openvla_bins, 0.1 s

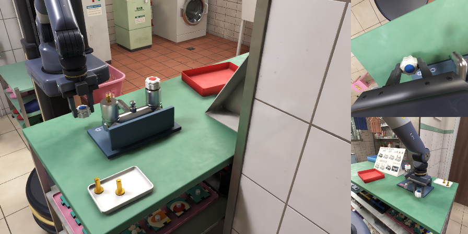R -299 -20 948, 0 84 54, 82 -31 49, 45. Base. Camera 552, 1 -84 -54

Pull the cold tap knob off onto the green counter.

127 135 133 128 128 128 81 128 128 128
